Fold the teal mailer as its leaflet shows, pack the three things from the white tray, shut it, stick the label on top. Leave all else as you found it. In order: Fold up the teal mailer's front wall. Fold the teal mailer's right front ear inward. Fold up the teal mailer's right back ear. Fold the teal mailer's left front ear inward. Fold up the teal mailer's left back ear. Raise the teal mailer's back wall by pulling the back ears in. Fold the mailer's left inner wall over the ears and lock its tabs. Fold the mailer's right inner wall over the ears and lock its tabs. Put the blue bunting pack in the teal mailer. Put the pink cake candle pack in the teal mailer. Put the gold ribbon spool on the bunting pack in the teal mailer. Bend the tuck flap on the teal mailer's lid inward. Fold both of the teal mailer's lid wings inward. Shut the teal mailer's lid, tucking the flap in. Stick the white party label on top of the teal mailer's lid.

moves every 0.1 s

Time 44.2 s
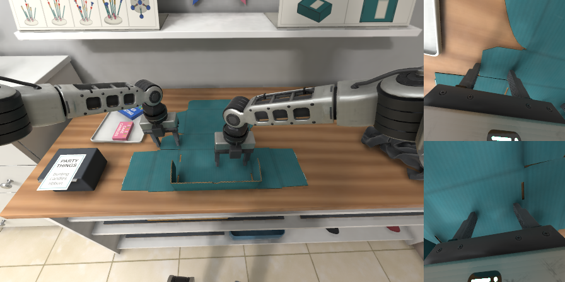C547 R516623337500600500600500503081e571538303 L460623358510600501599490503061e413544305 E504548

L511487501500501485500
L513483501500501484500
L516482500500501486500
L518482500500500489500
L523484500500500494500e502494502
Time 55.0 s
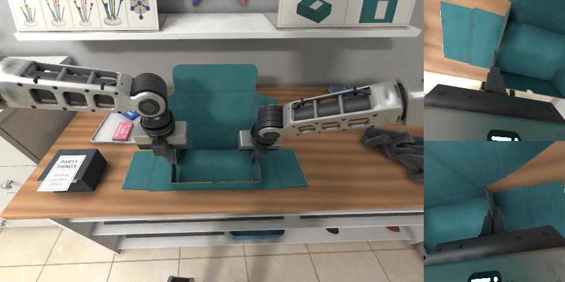C547 R532617344499593536600500502002e588529297 L471601323500600504600500502000e404528301 E504548

R500506501 L500517499496500500500
R500506501 L500516505
L500512509
L499513509
L499513508
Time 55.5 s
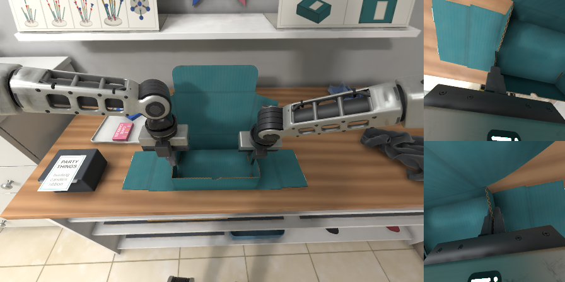C547 R532617344499593537600500502002e588530297 L471606326500600501600500502000e406531303 E504548

R500506501
L499506499
L499497497
Re499503501 L496488496e495490497
L483484504504500500500
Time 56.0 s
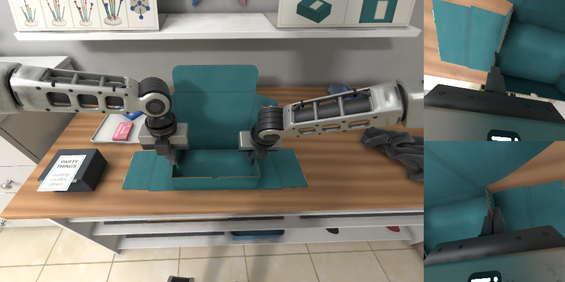C547 R532616344499593537600500502002e589529297 L471604326500600501600500502000e405530302 E504548

L466488514508500500500
L455498520509500500500
L451508520508500500500
L450518514503500501500
L451525508497500501500e480505480
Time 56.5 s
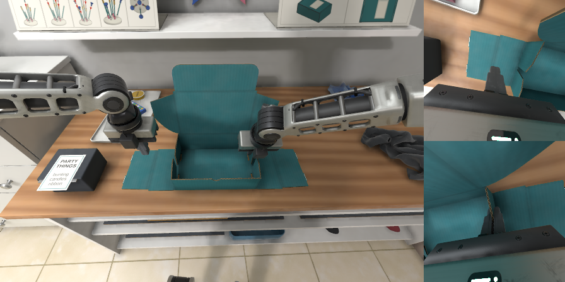C547 R532616344499593537600500502002e589529297 L448604334500599513600500502000e390530290 E504548

L453529503493500500500
L456528501492500500500
L466523500494500500500
L479515500496500500500
L488508500497500500500
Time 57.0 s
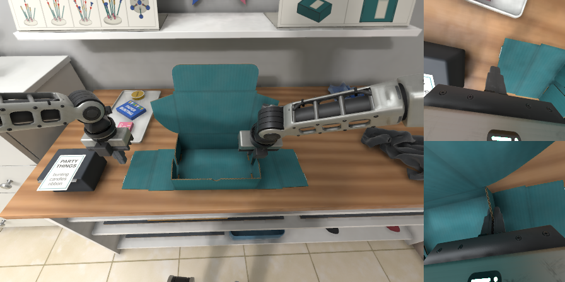C547 R532616344499593537600500502002e589529297 L428617334501600502600499501000e385533284 E504548

L493505501
hold
hold
hold
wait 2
L500499500
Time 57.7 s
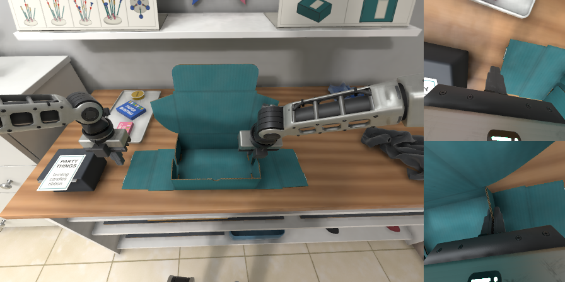C547 R532616344499593537600500502002e589529297 L426618334500600501600500501000e385534283 E504548

hold
L500500501
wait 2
R501506501498500504500e504501498 L503510502
R502506501498500507500 L505518503
R502506501499499506500 L509514502
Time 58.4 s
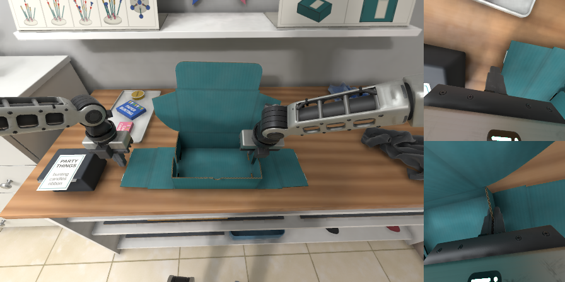C547 R532616344495593537600505502002e591529296 L427621335500600500600500501000e386535285 E504548

L512503502
R500506501 L510493501500501500500
L511485501e501491502
R498506499498500500500 L513479501
R498506499498499499500 L515476502
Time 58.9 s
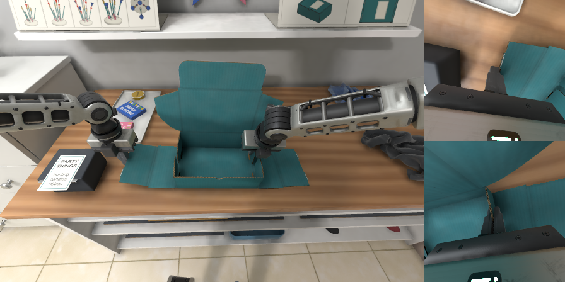C547 R533617344495593537600505501002e591529296 L431618335500600500600500501000e387533286 E504548

R497506499498499499500 L518474502
R497506499498499499500 L522472501
R497506499498499499500 L526472501
R497506499498499499500 L528475501
L531479501
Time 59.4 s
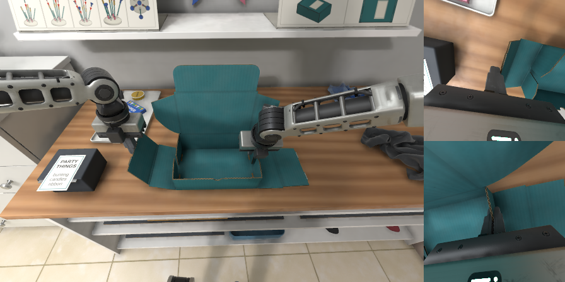C547 R532617344500593538600500501002e589529297 L442603335500600500600500501000e390529290 E504548

L532483501e517490516
L535488501
L537491501
L539495501
L539497500
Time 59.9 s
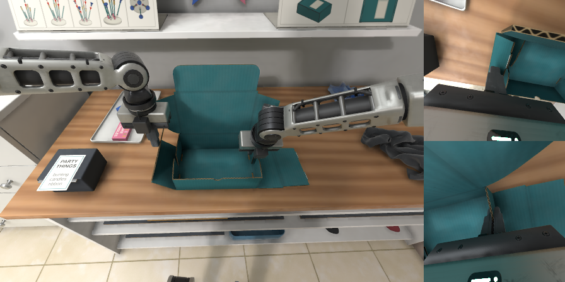C547 R532616344500593538600500501002e589529297 L461597336500600500600500501000e401526299 E504548

L537500500
L533503501e527498515
L528507501e523501512
L522510501e518506509
L515512501e515506507
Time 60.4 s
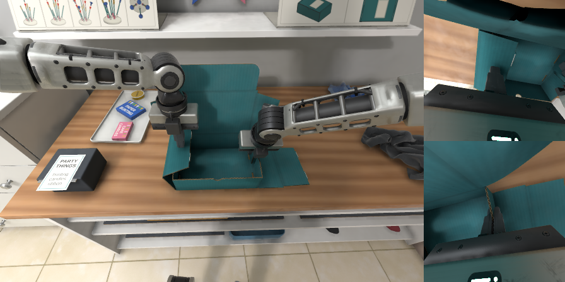C547 R532616344500593538600500501002e588529297 L478598336500600500600500501000e414526307 E504548

L510512501
L506510501
L501507500501500500500
L494503501508500501500
L488501501515500502525
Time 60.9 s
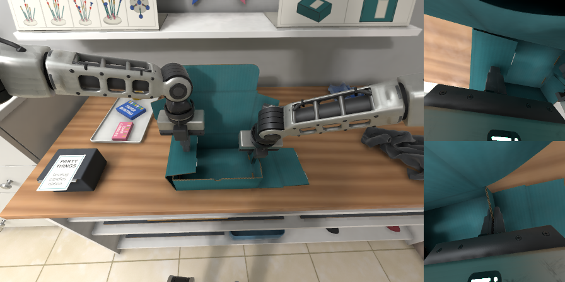C547 R532616344500593538600500501002e588529297 L480602336500600505600500501000e416527307 E504548

L484499502518500503500
L483500502519500502540
L484499502519500500526
L485501501517500496538
L491506501510500490500
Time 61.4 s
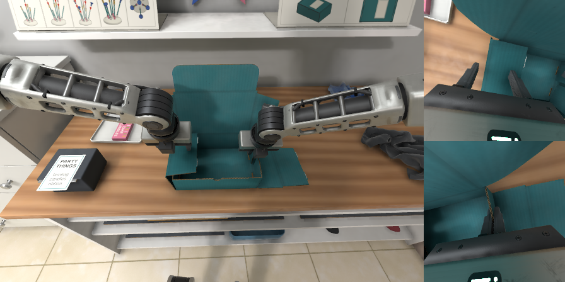C547 R532616344499593538600500501002e588529297 L472601336500592539600500501079e405526302 E504548

L497510501504500486500
L499508501501500490500
hold
hold
L498503501
hold
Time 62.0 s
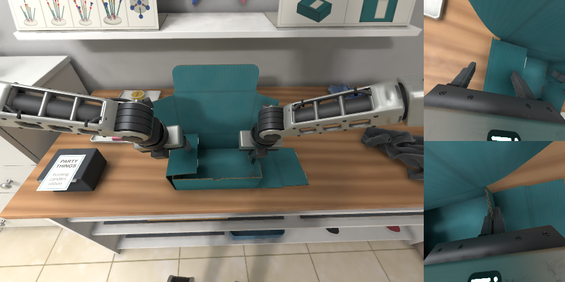C547 R532616344499593538600500501002e588529297 L472604336514589543599485501079e398530297 E504548

hold
L505504500499499501500e507498506
L511504499499498500486
L514504500
L511505500499500501482
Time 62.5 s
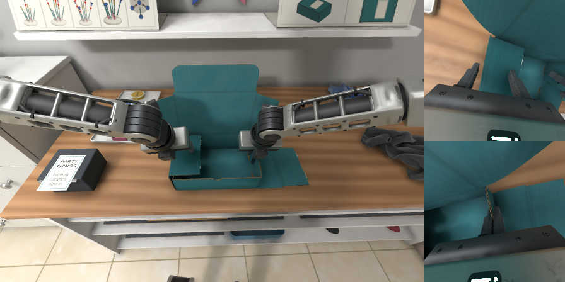C547 R532616344499593538600500501002e588529297 L476604336513589543599484502053e401530300 E504548

L507511500499500504500
L503519500499500508500
L500524500499500510500
L500524500499501511500
L499522501e518508508
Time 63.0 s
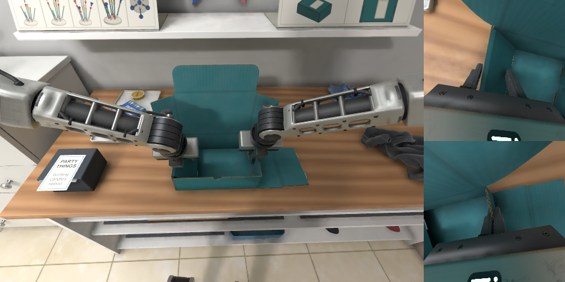C547 R532616344500593538600500501002e588529297 L477614336500590543600499502052e411534305 E504548

L498520501
L496514500
L495508500500500501487
L494504501
L494503501499500500479
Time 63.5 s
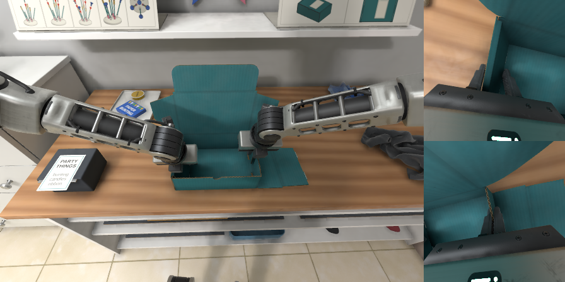C547 R532616344499592538600500502002e588529297 L475619336499590543600500502029e412537305 E504548

L494502501
L496502500500500501490
L496503500500500502490
L496505501
hold
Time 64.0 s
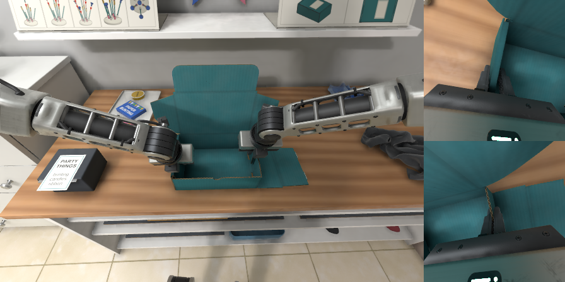C547 R532617344499592538600500502002e588529297 L474619336502590543600497502020e409537304 E504548

L497505501500500504490
L498505501500500504490
L498505501500500504492
L499505501500500504492
hold
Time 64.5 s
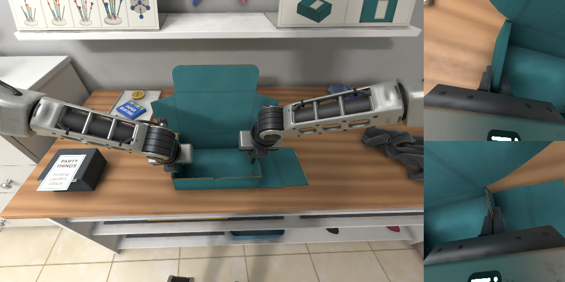C547 R532616344499592538600500501002e588529297 L473619336502590543600496502014e408537304 E504548

hold
L500507501
L500509501500500504494
L500513501
L500516501
L500519501
L500523501499500503500
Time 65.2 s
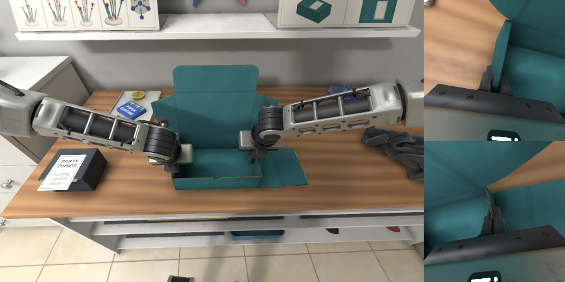C547 R532617345499592538600500501002e588529298 L473619336501590543600497502013e409537304 E504548

L500526501
hold
L500527501499500502510
R500503503499500500500 L500502503499500500500
L499492506
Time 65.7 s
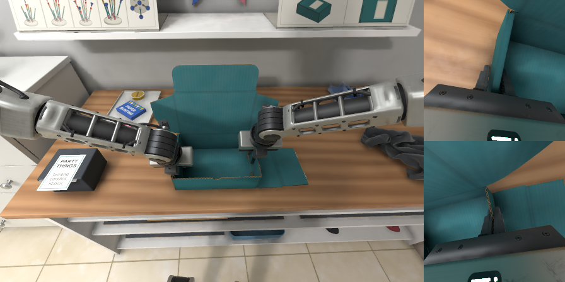C547 R532616344499592538600500502002e588529297 L473620335502591541600497502023e408538303 E504548

hold
hold
R501503501 L499500500501500500490
L500500500
R501503500
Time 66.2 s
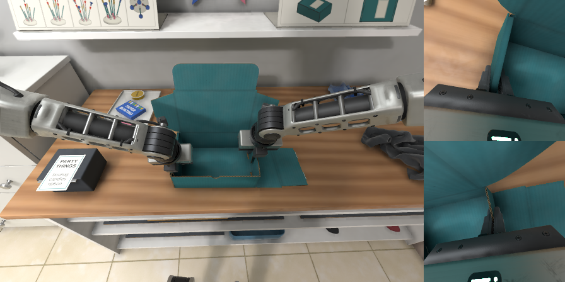C547 R532616345499592538600500501002e588529297 L473619336502590543600497503016e408538303 E504548

hold
hold
L499503503500501503500
L498506505501502504496
L497506504501502503508
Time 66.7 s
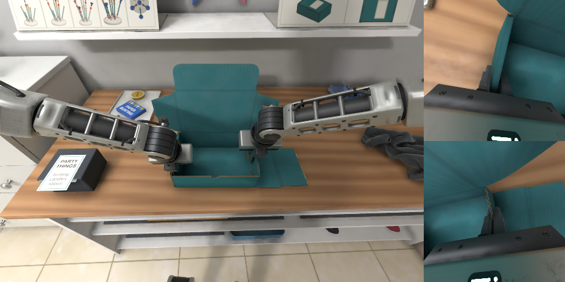C547 R532617345499592538600500501002e588529297 L472620337501590543600499501014e408538304 E504548

L497506503500501502504
L498506502500500502500
L498506502
L499506502500500502509
hold
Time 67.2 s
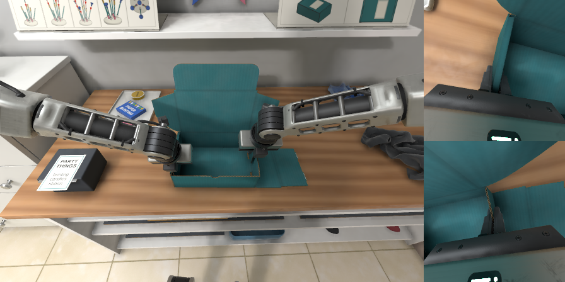C547 R532617345499592538600500501002e588529297 L472620337500590543600500500011e408538304 E504548

L499507502
L499509502
L499513502
L499517502
L499521502499499500500
L499522501
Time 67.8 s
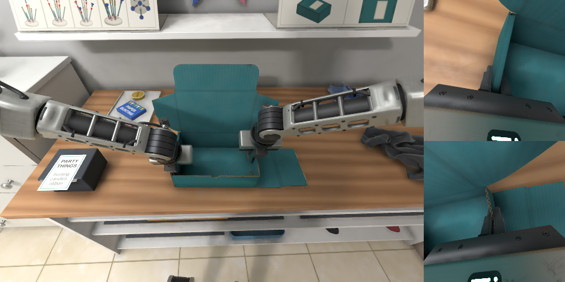C547 R532617345499592538600500501002e588529298 L472621338500590544600500500012e409539304 E504548

hold
hold
hold
L499520501499500500510
L499520501499500500503
L499518502500499501500
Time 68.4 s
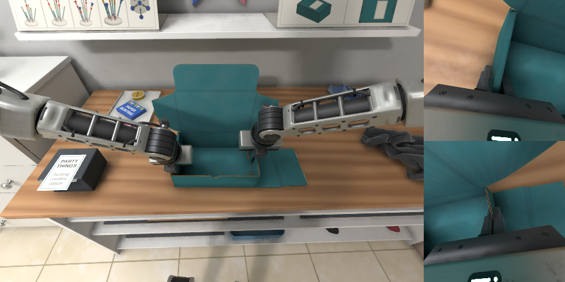C547 R532617345499592539600500501002e588529298 L472622337501591542600499500014e409539304 E504548

hold
hold
hold
L498510505503500502494e504502502
L498505506e503499502
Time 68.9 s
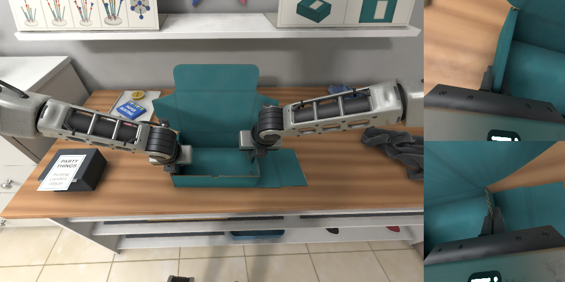C547 R532617345499592538600500501002e588529297 L472622337500591541600500500011e409538304 E504548

L500504506
hold
L500504505503500501497
hold
L500507504
L500510504
L500513504
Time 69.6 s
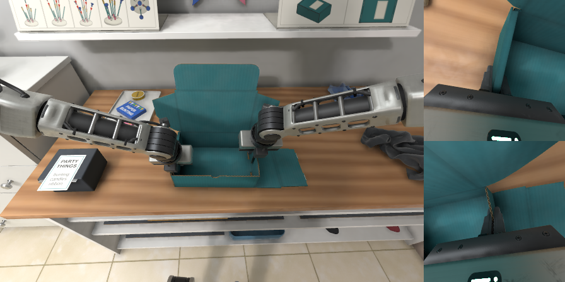C547 R532617345500592538600500501002e588529298 L472622337500591541600500500010e409538304 E504548

L499516504
hold
hold
L500509505503501501505
L500502506
L500496506
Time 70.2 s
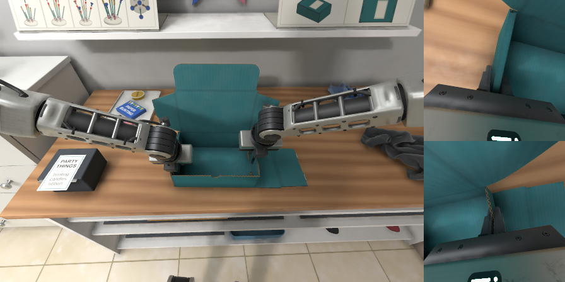C547 R532617345500592538600500501002e588529297 L472621338500591541600500499015e409538304 E504548

L499495505
L500497503
hold
hold
hold
hold
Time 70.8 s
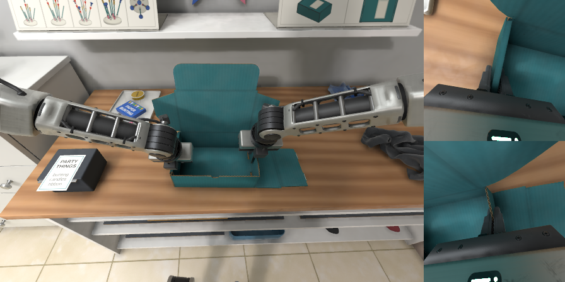C547 R532617345500592538600500501002e588529297 L472619338500590543600501499015e409537304 E504548

L500501500500500500493
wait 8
L500503500
L500506500
L500509500
L500513500e505504502
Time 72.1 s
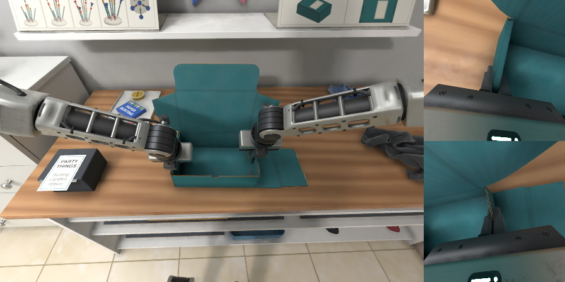C547 R532617345500592538600500501002e588529297 L472620339500590543600501499009e409538304 E504548

L500517501
L500521501
L500524500
hold
L500524500500500500500
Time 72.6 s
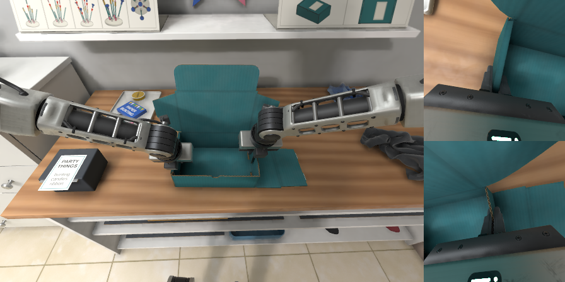C547 R532617346500592538600500501002e588529298 L472620339500590543600501499009e409537305 E504548

hold
hold
L499514500
L499505500
L499503500
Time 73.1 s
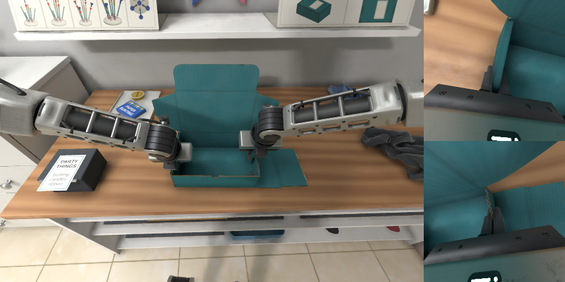C547 R532617345500592539600500501002e588529297 L472620338500590543600501499009e409537304 E504548

L499502500500500500505
L497502500500500501500
L497501501500500502500
R499503500 L498501501500500503500
L499502501500500503500
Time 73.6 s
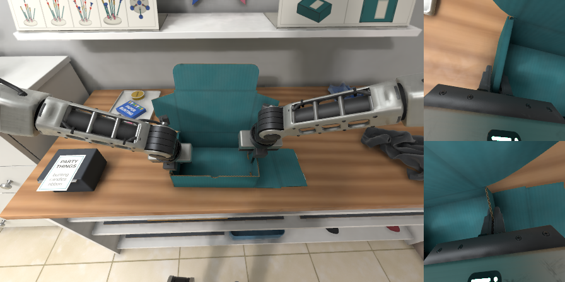C547 R532617345499592538600500501002e588529297 L471620338498590543600503499014e409537304 E504548

L499505501
L499507501
L499510500
L499513500
L498516500
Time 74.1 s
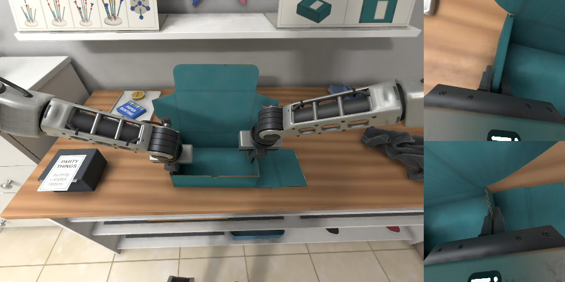C547 R532617345499592538600500501002e588529297 L471621339497590543600504499014e410538305 E504548

L498518501e506507502
L498518501
hold
hold
L497518502
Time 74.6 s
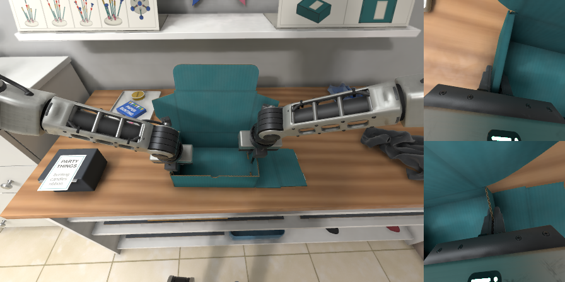C547 R532617345499592539600500501002e588529298 L472622338498591541600503499014e410538305 E504548

L496519502
L495520502
L495521502
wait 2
L498511503
L500503503504500499500
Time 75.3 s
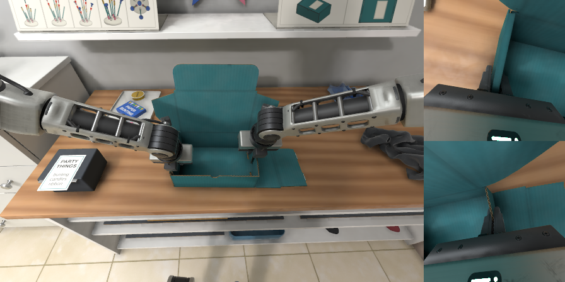C547 R532617345499592539600500501002e588529297 L471622338498592540600503498014e410537305 E504548

L501501503504500498500
L500503503504499498500
hold
L499504502502500500493
hold
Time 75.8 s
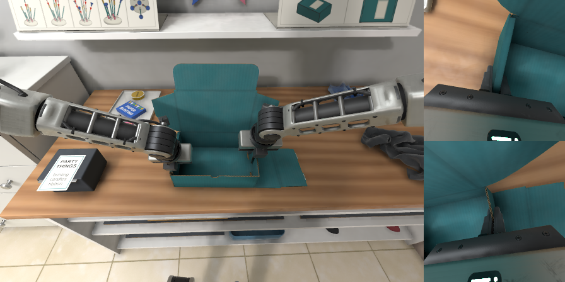C547 R532617345499593538600500501002e588529297 L472621338500591542600500499009e409538304 E504548

R500503501
hold
L500504501501500500497
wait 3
L500508502
L500511502501501500500
L500514502
L499516502
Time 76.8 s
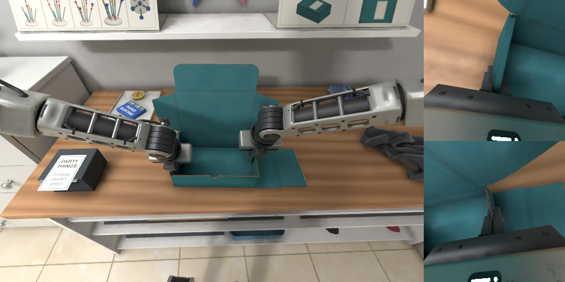C547 R532617345499592538600500501002e588529298 L472621339500591542600500499009e409538304 E504548

hold
L499517502501501500504
hold
hold
hold
hold
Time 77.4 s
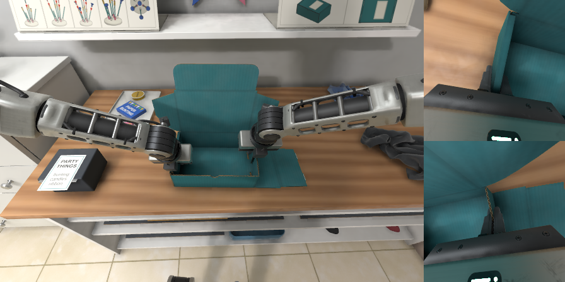C547 R532617345499592538600500501002e588529298 L472622339501591541600500498013e409538304 E504548

L498515503
L498516503
L498517503
hold
hold
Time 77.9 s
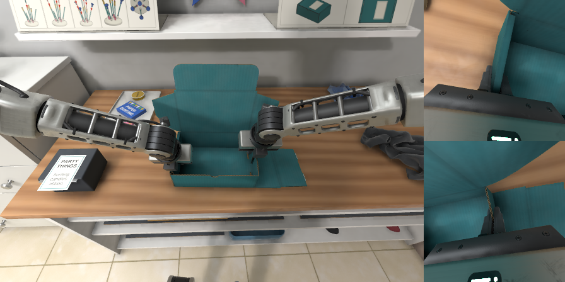C547 R532617345499592538600500501002e588529298 L472622339501591541600499498013e409538304 E504548

hold
hold
hold
R500499501499500500533 L498508503
R500496501 L498502503503499501495
